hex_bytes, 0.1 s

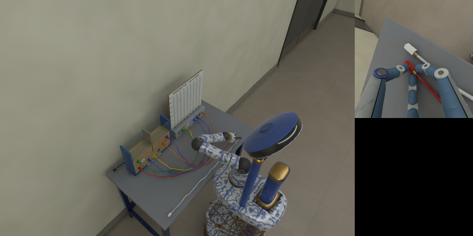R 448 1753 1402, 46 74 50, -50 67 -54, 17, tips 0 -20 147, 14 4 146, -14 4 146. Base. Camera 1768, -2 72 69, 100 3 0

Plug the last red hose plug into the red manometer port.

800800800800800800FFF80080080080E8128177E980E815800800800
